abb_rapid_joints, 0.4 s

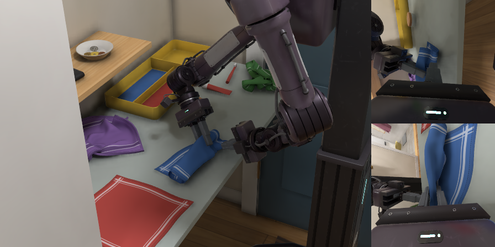R joints 23 -8 12 25 -81 -79 -8, 293 -15 38, -61 42 -67, 74 0 -67, 16. L joints -28 3 -54 70 43 11 -81, 237 -40 31, 82 -22 -53, -51 14 -85, 0. Torso joints 887. Base. Camera -323 1167 995, 42 -72 -55, -88 -48 -3
T_ROB_R: MoveAbsJ [22.9,-7.7,12.1,24.7,-80.7,-79.3,-7.8], vmax, fine, tool0;
T_ROB_R: g_MoveTo 16.4;
T_ROB_L: MoveAbsJ [-28.2,2.8,-54.5,69.8,42.6,11.3,-80.7], vmax, fine, tool0;
T_ROB_L: g_MoveTo 0.0;
Set_torso [886.6];
Set_base [0.0,0.0,0.0];

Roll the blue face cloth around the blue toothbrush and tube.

T_ROB_R: MoveAbsJ [22.9,-7.7,12.2,24.7,-80.8,-79.3,-7.8], vmax, fine, tool0;
T_ROB_R: g_MoveTo 14.9;
T_ROB_L: MoveAbsJ [-25.4,1.4,-53.4,66.6,41.1,11.0,-79.8], vmax, fine, tool0;
T_ROB_L: g_MoveTo 0.5;
Set_base [0.0,-0.1,0.0];
